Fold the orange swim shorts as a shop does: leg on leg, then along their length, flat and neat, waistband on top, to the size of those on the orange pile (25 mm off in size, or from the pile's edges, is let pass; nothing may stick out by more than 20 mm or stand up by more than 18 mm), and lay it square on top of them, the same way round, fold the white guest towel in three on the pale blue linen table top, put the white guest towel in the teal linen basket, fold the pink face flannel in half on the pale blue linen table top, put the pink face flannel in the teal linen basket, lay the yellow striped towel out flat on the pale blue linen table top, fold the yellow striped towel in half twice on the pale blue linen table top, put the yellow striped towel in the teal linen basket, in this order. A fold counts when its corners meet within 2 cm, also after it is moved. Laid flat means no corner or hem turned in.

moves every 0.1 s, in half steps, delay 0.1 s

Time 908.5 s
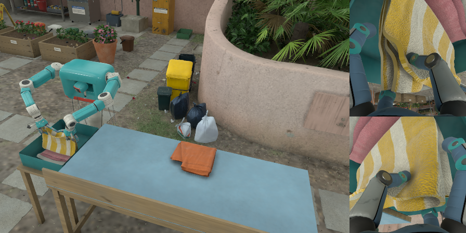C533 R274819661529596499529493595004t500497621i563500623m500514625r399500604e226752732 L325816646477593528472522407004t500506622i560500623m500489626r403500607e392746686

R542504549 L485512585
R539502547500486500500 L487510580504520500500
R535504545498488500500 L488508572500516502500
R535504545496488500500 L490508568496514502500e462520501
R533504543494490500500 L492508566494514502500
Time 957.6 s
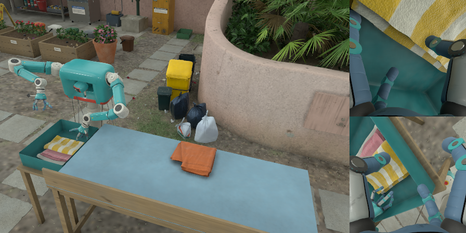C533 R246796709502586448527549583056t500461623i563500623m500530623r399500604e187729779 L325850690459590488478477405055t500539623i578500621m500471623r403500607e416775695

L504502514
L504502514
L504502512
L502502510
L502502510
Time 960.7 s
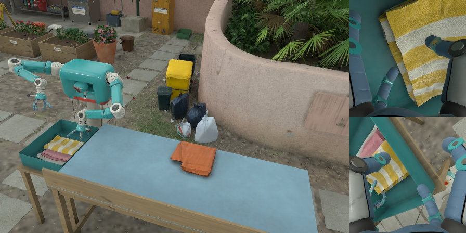C533 R246796709502586448527549583056t500461623i563500623m500530623r399500604e187729779 L330844681485596476532482407055t500539623i578500621m500471623r403500607e410774693

L514502492502484496500
L512502492502486496500
L510504494502488496500
L508504498502492496500
L506502500500494498500
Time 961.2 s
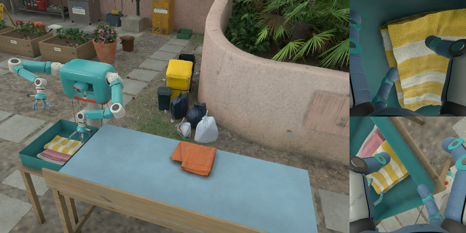C533 R246796709502586448527549583056t500461623i563500623m500530623r399500604e187729779 L333844677491597476544483412055t500539623i578500621m500471623r403500607e410773693

L504500502500496498500
hold
hold
hold
Rt500496500i529500489m500513500r504500504 L498496506500502500500t500503500i511500493m500487500r501500501
Rt500488500m500521500 L494490508498504500500t500512500m500479500
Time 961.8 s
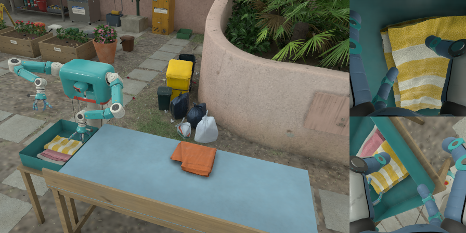C533 R246796709502586448527549583056t500461623i563500623m500530623r399500604e187729779 L334844676493597477547483413055t500539623i578500621m500471623r403500607e410773693

Rt500480500i523500489m500528500 L488482510498506498500t500519500i511500493m500473500
Rt500475500i510500493m500529500r502500502 L484478512500506498500t500524500i509500494m500472499
Rt500481500i506500495m500521500 L482474513500506498500t500522500i507500495m500475499
Rt500489500m500515499 L484472514498508498500t500513500i506500495
Rt500494500i503500498m500507499 L486470514498508498500t500506499
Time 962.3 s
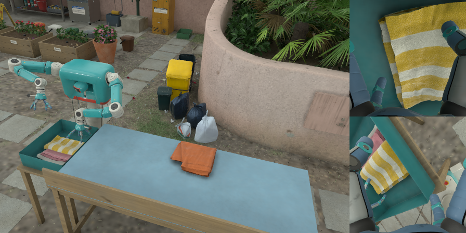C533 R246796709502586448527549583119t500433624i594500610m500566624r403500608e187729779 L331839678492597476542482411118t500567624i593500612m500435624r404500608e407771691

Rt500496499 L490470514500508498500
L496470512500508500500
Rt500500499 L500470510498510500500
L500472512498510498500
L500470512498510498500
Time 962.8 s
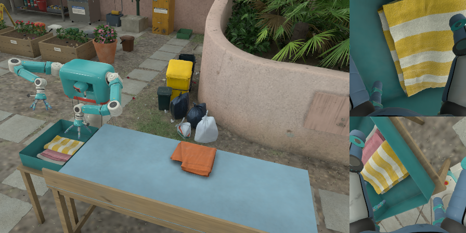C533 R246796709502586448527549583126t500427623i597500608m500573623r404500609e187729779 L328830680490597476535480408126t500572623i596500608m500427623r404500608e406766690

L500470512498510498500
Rt500500501 L500470514500510498500
L502470514500510498500
L502470514498510498500
L502468514498510498500
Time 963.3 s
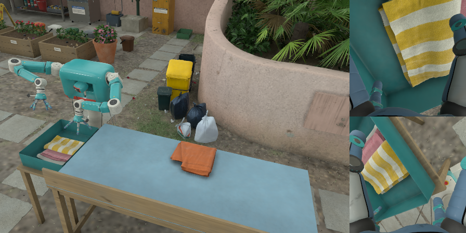C533 R246796709502586448527549583126t500427623i597500608m500573623r404500609e187729779 L329821682489596476526479406126t500572623i596500608m500427623r404500608e406761688

L500468514498510498500
L500468514498508498500
L503468516498510498500
L503470518500510498500
L501468516500510498500
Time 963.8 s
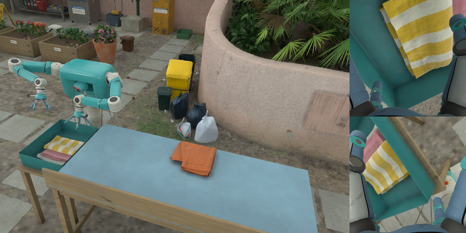C533 R246796709502586448527549583126t500428624i597500608m500573623r404500609e187729779 L329812684488596474517477404126t500572623i596500608m500427623r404500608e407755687

L501468516498510498500
L503468518498510498500
L503468518500510498500
L503466518500510500500
L501466518498510500500
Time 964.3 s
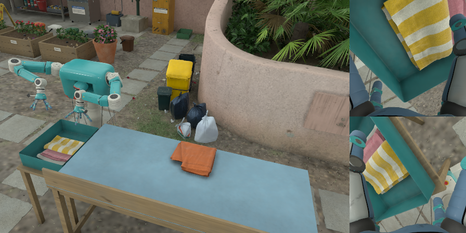C533 R246796709502586448527549583126t500428624i597500608m500573623r404500609e187729779 L330803687487596475508476403126t500572623i596500608m500427623r404500608e407749687

L501468520498510498500
L501468520498508498500
L503470518500508498500
L503476516500506498500
L500482512500504500500
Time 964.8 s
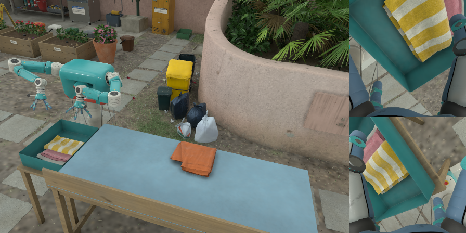C533 R246796709502586448527549583126t500428624i597500608m500573623r404500609e187729779 L330795691486596474499474403126t500572623i596500608m500427623r404500608e407743687

L498492510500504500500
L498498508
hold
hold
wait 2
L496500508e494506500
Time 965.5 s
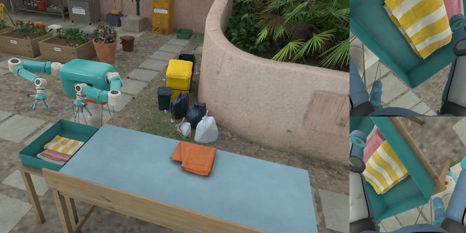C533 R246796709502586448527549583126t500428624i597500608m500573623r404500609e187729779 L330792691485595474496474404126t500572623i596500608m500427623r404500608e408742687

hold
hold
hold
hold
hold
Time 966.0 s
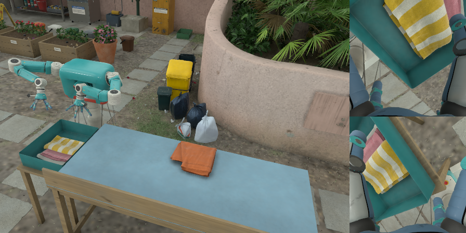C533 R247796709502586448526549583126t500428624i597500608m500573623r404500609e187729779 L330792692485596474496474404126t500572623i596500608m500427623r404500608e407741687

hold
hold
hold
hold
hold
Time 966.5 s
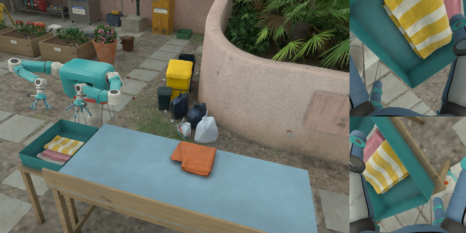C533 R247796709502586448526549583126t500428624i597500608m500573623r404500609e187729779 L330792692485596474496474404126t500572623i596500608m500427623r404500608e407741687

done
